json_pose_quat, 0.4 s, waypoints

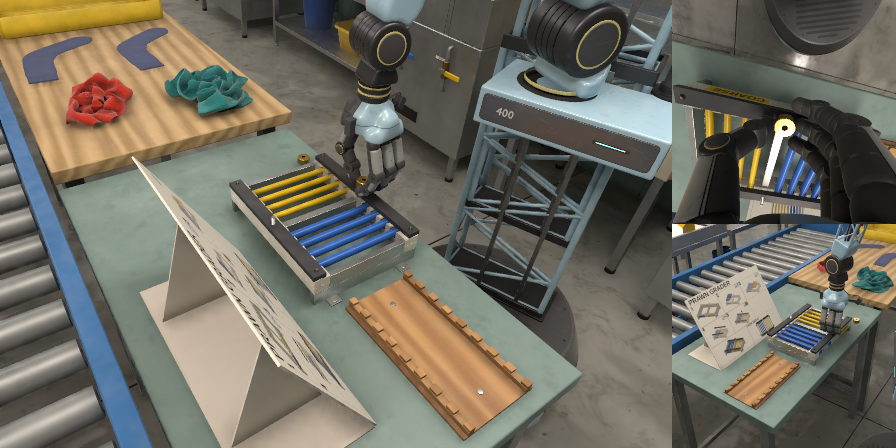R 406 -236 859, 0 -1 -100, 15 99 -1, 24, tips 0 -24 176, 30 18 177, 0 24 178, -30 17 177. Base. Camera 1130 180 1415, -65 -42 -63, -58 81 5
{"arm": {"position": [0.406, -0.236, 0.859], "rotation": [0.000, 0.073, 0.997, -0.003], "gripper": 0.024, "thumb": [0.000, -0.024, 0.176], "index": [0.030, 0.018, 0.177], "middle": [0.000, 0.024, 0.178], "ring": [-0.030, 0.017, 0.177]}, "base": [0.000, 0.000, 0.000]}

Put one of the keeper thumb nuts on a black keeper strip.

{"arm": {"position": [0.404, -0.233, 0.858], "rotation": [0.000, 0.514, 0.858, -0.001], "gripper": 0.010, "thumb": [0.000, -0.018, 0.175], "middle": [0.000, 0.016, 0.176], "ring": [-0.030, 0.018, 0.177]}}
